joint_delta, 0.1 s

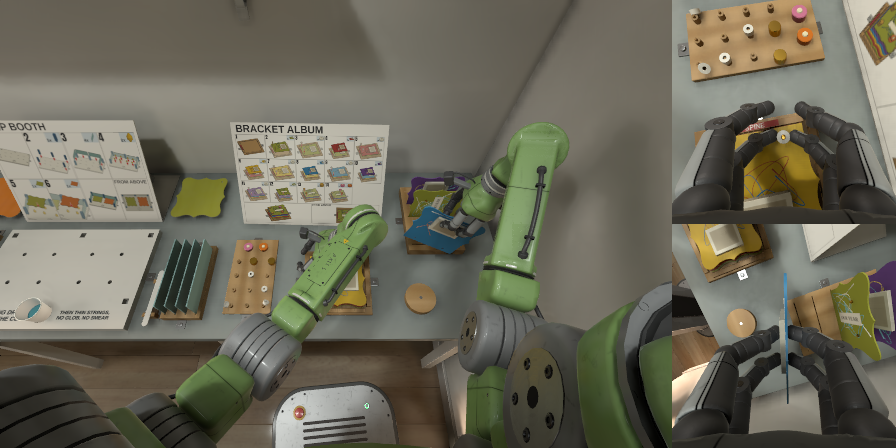R joints 24 -25 93 46 74 -148 64, 462 -308 206, 9 20 -98, 92 -38 0, 2, tips 19 -9 146, 18 9 146, -18 9 146, -18 -9 147. L joints -40 1 48 42 15 -129 -115, 474 34 51, 16 52 -84, 96 -29 0, 21, tips 18 19 147, 18 -18 146, -18 -14 145, -18 14 144. Torso joints 762. Base. Head -5 57. Camera 103 -8 795, 54 -5 -84, -9 -100 0

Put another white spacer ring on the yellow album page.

R501500502496504502504498t500520488i500469480m500468480r500532480 L500500498501498504498507t500503500i500496500m500497499r500503499 B500500500
